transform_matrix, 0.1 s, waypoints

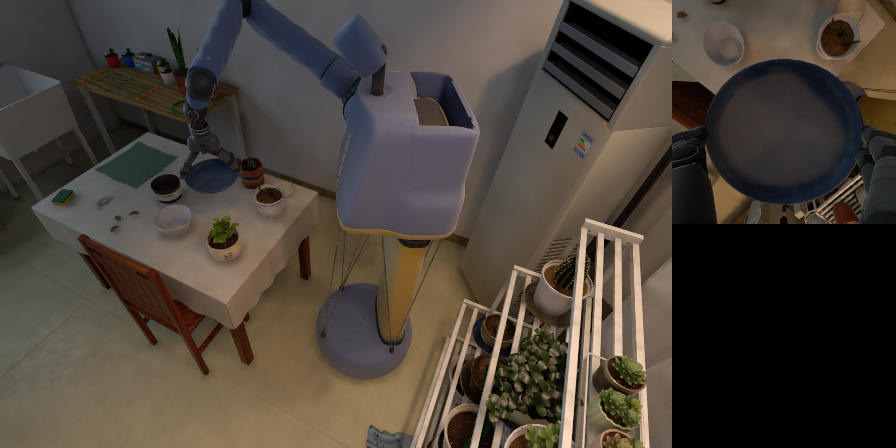R 646 -20 1215, 1 1 -100, -99 -16 -1, 152, tips 0 -104 169, 15 104 170, -15 103 170. Base. Camera 211 1134 2140, -2 -69 -72, -100 1 2
matrix: 0.163 -0.987 0.009 0.646 -0.987 -0.163 0.009 -0.020 -0.007 -0.010 -1.000 1.215; gripper: 0.152; thumb: 0.000 -0.104 0.169; index: 0.015 0.104 0.170; middle: -0.015 0.103 0.170
base: 0.000 0.000 0.000

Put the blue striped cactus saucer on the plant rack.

matrix: 0.160 -0.987 0.006 0.648 -0.987 -0.160 0.009 -0.020 -0.008 -0.007 -1.000 1.214; thumb: 0.000 -0.089 0.177; index: 0.015 0.091 0.176; middle: -0.015 0.092 0.175
base: -0.004 0.000 0.031
